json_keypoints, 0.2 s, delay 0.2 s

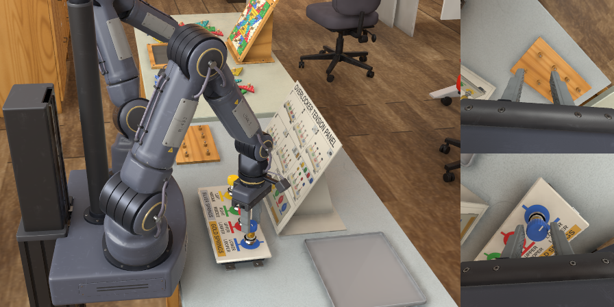R 335 -60 952, 0 -1 -100, -65 -76 0, 39. L 201 419 1042, 0 0 -100, -66 76 0, 39. Base. Camera 118 -1280 1839, 12 87 -49, 99 -12 1
{"right": {"points": [335.2, -59.8, 1072.1, 354.2, -38.0, 952.0, 316.1, -82.8, 952.2]}, "left": {"points": [201.1, 419.6, 1161.7, 181.4, 441.8, 1041.7, 220.2, 397.2, 1041.7]}, "base": [0.0, 0.0, 0.000]}

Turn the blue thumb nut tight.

{"right": {"points": [335.3, -60.4, 1072.0, 328.5, -31.8, 952.0, 341.3, -89.1, 952.0]}, "left": {"points": [201.1, 419.5, 1161.4, 181.3, 441.7, 1041.5, 220.0, 397.1, 1041.4]}}
